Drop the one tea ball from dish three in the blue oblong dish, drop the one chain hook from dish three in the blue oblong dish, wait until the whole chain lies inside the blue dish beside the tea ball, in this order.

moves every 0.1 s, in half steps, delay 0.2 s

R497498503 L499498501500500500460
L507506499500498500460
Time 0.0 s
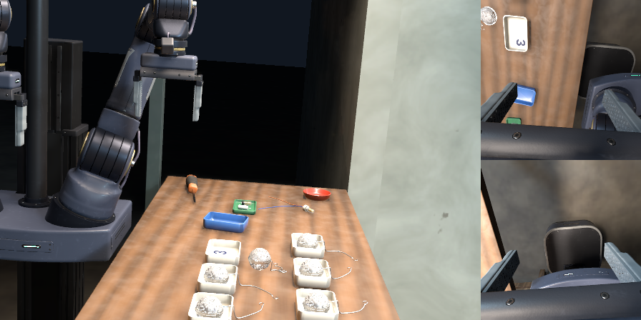C512 R386566557500600500400500504110e334514616 L463556601500600500400500505110e447511677

R499498501 L521520493500492500460
L541536482499484499500
L557550472499478499460
L566558467500470500500
L575564464500460500500
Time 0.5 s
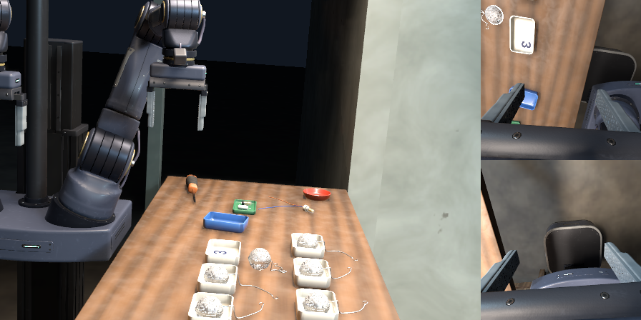C512 R386566557500600500400500504110e334514615 L471563597500600500400500494077e447510672

L576566463499456499500
L575566464499456499500
L575566464499454499500
L575566464499454499500
L575568464499456499500
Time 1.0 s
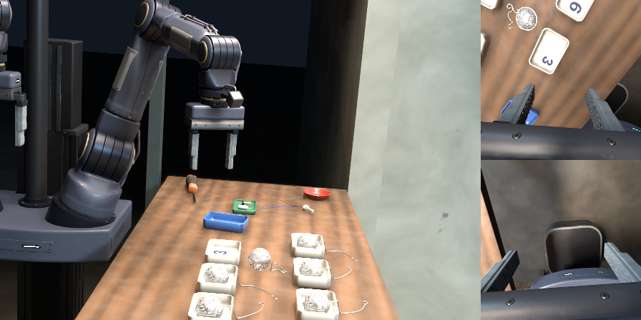C512 R386566557500600500400500504110e334514616 L492582587499600501410500456066e451508652

L572570464499460499500
L566574467499466499500
L557572472499474499500
L545564477499484499500
L528546486
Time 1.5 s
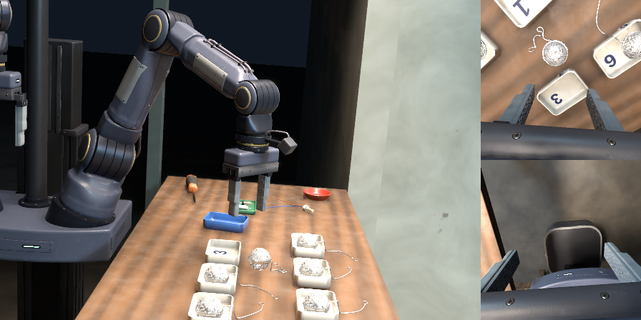C512 R386566557500600500400500504110e334514616 L511602578499600501430500428066e460515630

L514528494
hold
hold
hold
hold
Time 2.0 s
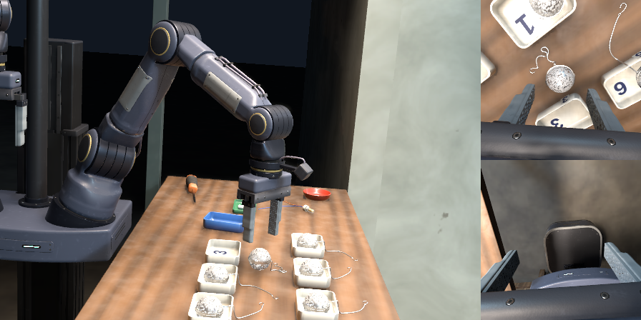C512 R386566557500600500400500504110e333514616 L515609576500600500432500427066e463518625

hold
L497496500
hold
L497496503
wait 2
L501514501
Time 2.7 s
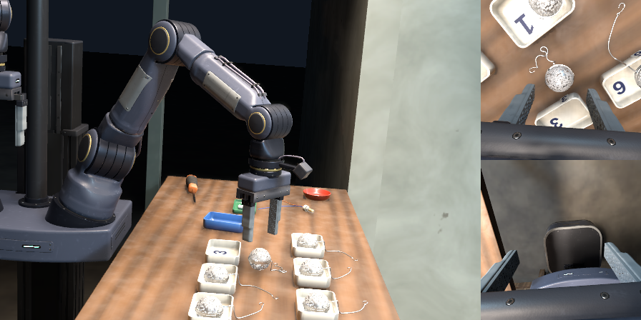C512 R386566557500600500400500504110e334514616 L515609576500600500432500427066e463518625

L501532501
L501546501
L500550503
L500544503
L499532501
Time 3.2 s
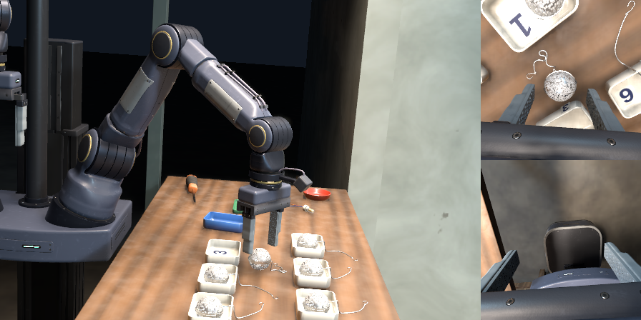C512 R386566557500600500400500504110e334514616 L516618576500600500432500427066e465521621

L497516503
hold
hold
L499498501
L499498501500500500476
hold
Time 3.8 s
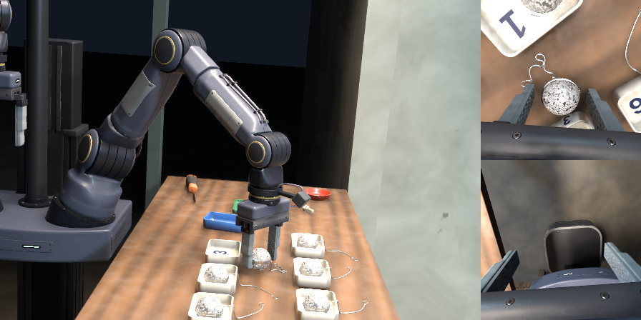C512 R386566557500600500400500504110e334514616 L516623576500600500432500427066e466522620

hold
hold
hold
hold
L499496501
L499482501
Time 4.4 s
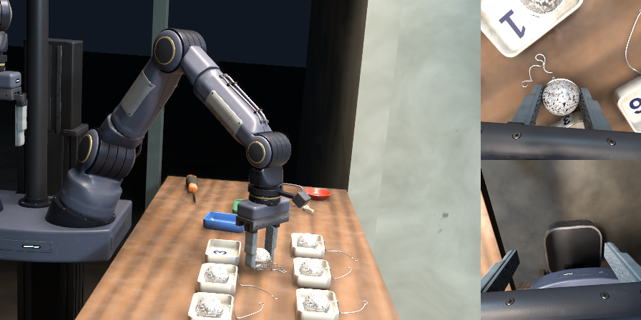C512 R386566557500600500400500504110e334514616 L516623576500600500432500427046e466522620

L499466504499500499494
L499450513499502499500
L494444525500506500500
L490448552500516500500
L485462581500526500500
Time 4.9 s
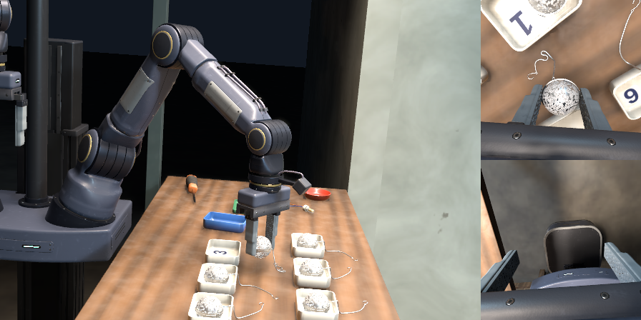C512 R386566557500600500400500504110e334514616 L515614578500600500430500428046e463518625

L483478596500534500500
L483488599500538500500
L482492600500540500500
L478496599503540500500
L469504599503542500500
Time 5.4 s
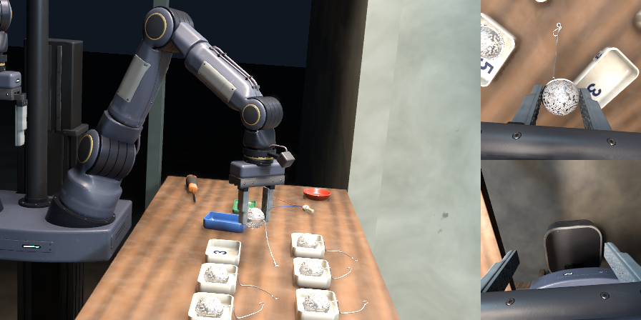C512 R386566557500600500400500504110e334514616 L511608602500600499412500453046e456510643

L463510596500540500500
L462514589500534500500
L461514579500524500500
L463514571500516500500
L468514564500508500500
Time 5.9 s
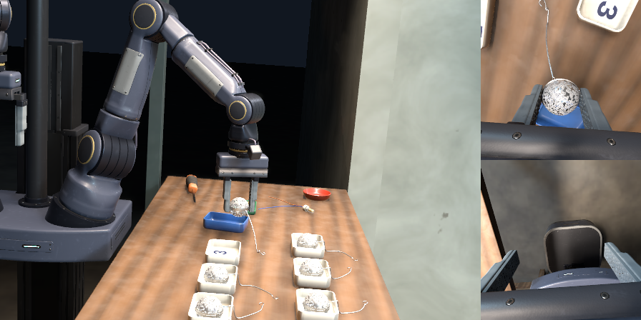C512 R386566557500600500400500504110e334514615 L502611627500600499401500485046e445507657

L475512551
L480506537
L489502523
hold
hold
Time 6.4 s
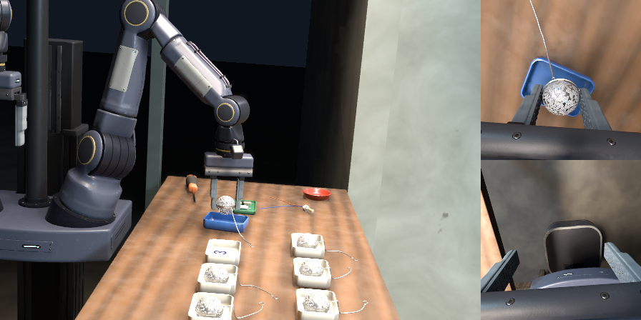C512 R386566557500600500400500504110e334514615 L496614639500600499401500488046e440506663

L499498501
hold
L499502504
L500510514503500500500
L500520520
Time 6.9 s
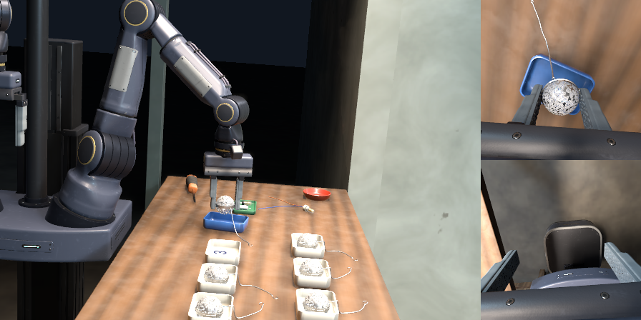C512 R386566557500600500400500504110e334514615 L496614639500600499401500488046e440506662

L499526516
L497526506
L499522501
L499516501
L499508501
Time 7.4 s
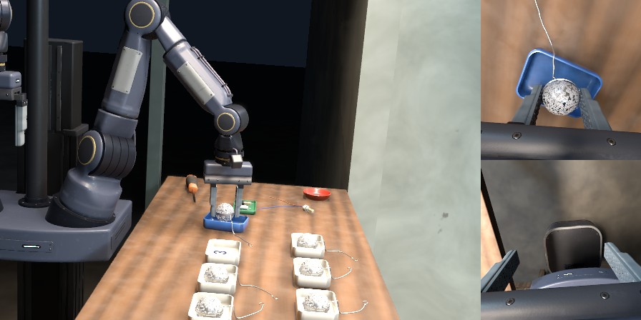C512 R386566557500600500400500504110e334514615 L497621642500600501401500488046e444506658

hold
hold
L499498501500500500510
L499498501500500500507
hold
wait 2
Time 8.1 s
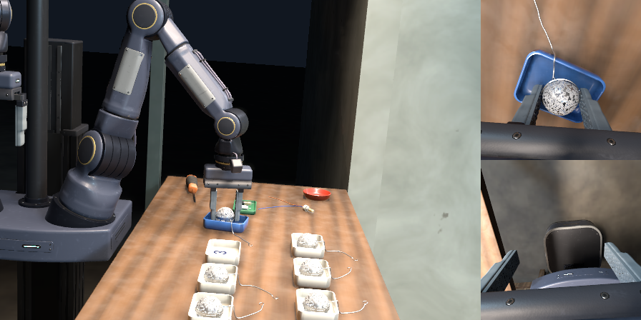C512 R386566557500600500400500504110e334514615 L497622642500600501401500488050e445506657

hold
hold
L497486500
L497470500497500500500
L499456501
L500452500
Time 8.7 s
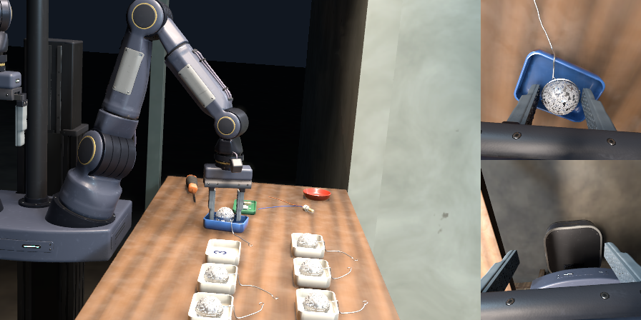C512 R386566557500600500400500504110e334514615 L497620641500600501401500488053e443506660

L507458479500498500500
L517472452500496500500
L525490429500488500500
L531506415500480500500
L532514414500478500500
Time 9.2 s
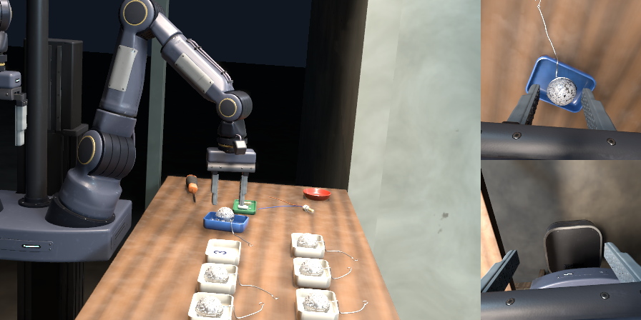C512 R386566557500600500400500504110e334514615 L499610634500600500401500485053e443506660

L530514419499478499500
L521510436499484499500
L515506453499490499500
L510502476499494499500
L503500492
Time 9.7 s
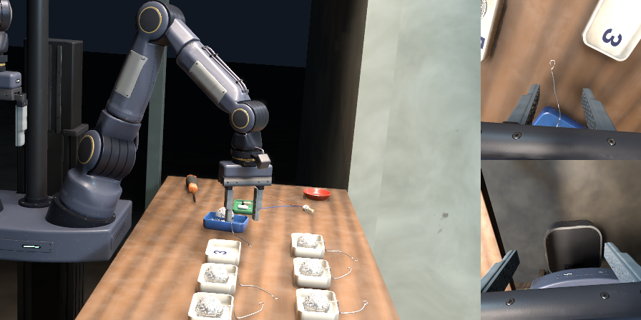C512 R386566557500600500400500504110e334514616 L507614613500600500405500468053e454509647

hold
hold
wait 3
L499498504
hold
hold
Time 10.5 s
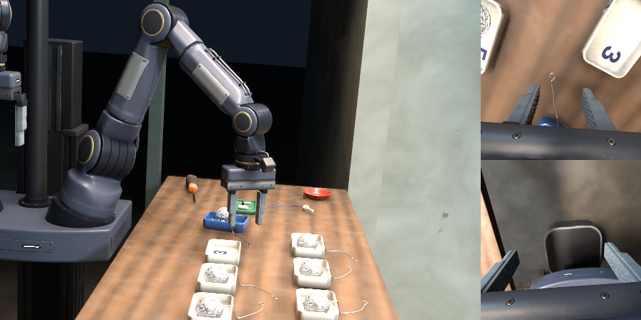C512 R386566557500600500400500504110e334514616 L508614611501600500406500466053e454509646

hold
L504512501500500503475
L511526500
L517536500
L516538501
L510534501
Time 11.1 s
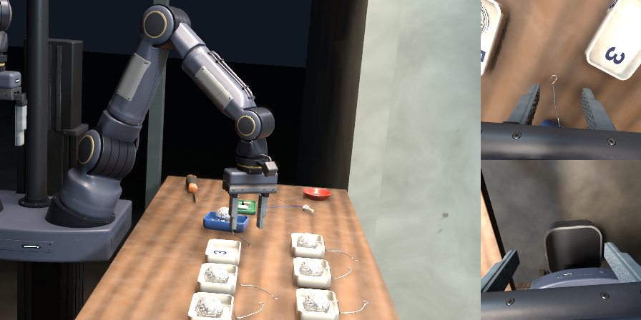C512 R386566557500600500400500504110e334514616 L510618611499600500406499466053e458511641

L504524501
L501516501
L499512501
hold
hold
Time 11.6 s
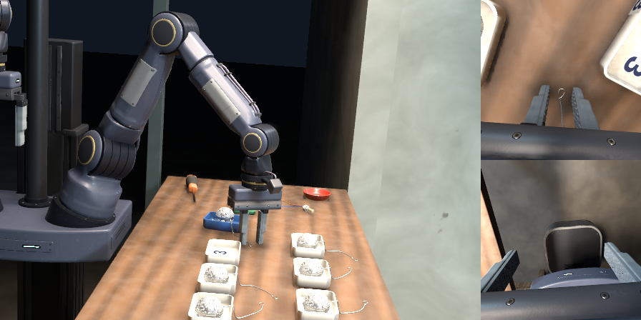C512 R386566557500600500400500504110e334514616 L512626611499600500406499466028e461514637

hold
L497500500500500500480
hold
hold
hold
L496500501
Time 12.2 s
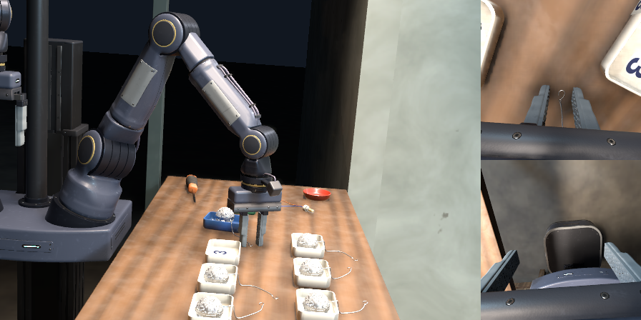C512 R386566557500600500400500504110e334514616 L512626611500600500406500466027e461514637

hold
L496494501500500500497
L496480501
L497462506500494500500
L496448510500482500500
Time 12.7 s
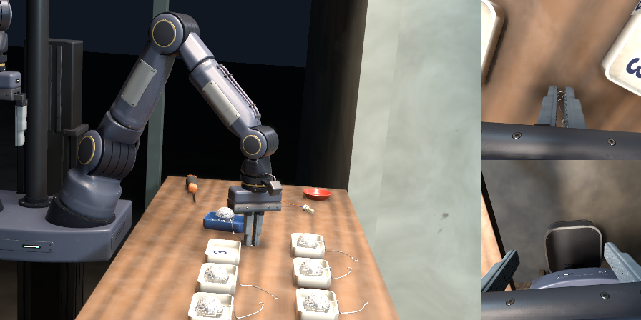C512 R386566557500600500400500505110e334514616 L512625611500600500406500466008e460513638

L494436520500466500500
L489428534500450500500
L483426551500438500500
L479434561500432500500
L480446562500436500506
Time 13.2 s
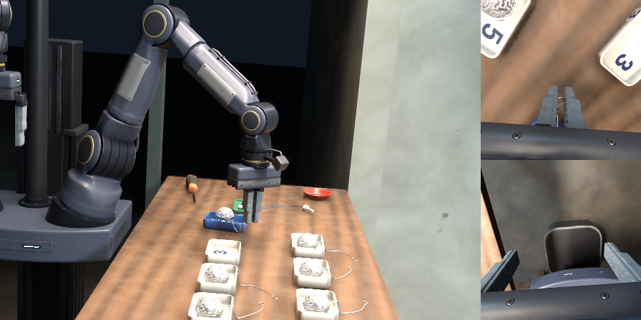C512 R386566557500600500400500504110e334514616 L510610616500600500420500440001e451508650

L487472538500466500500
hold
R499500501 L499500501501500501500
hold
hold
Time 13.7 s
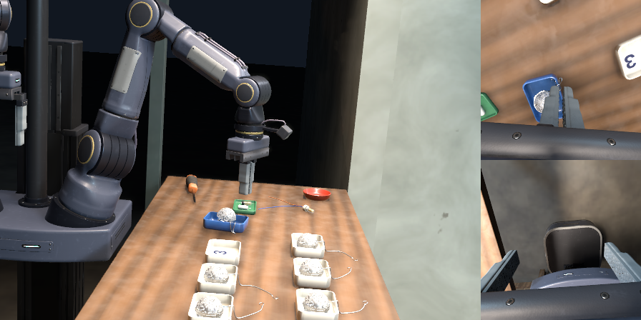C512 R386566557500600500400500505110e334514615 L507601626500600500446500416004e445507658

hold
hold
hold
hold
hold
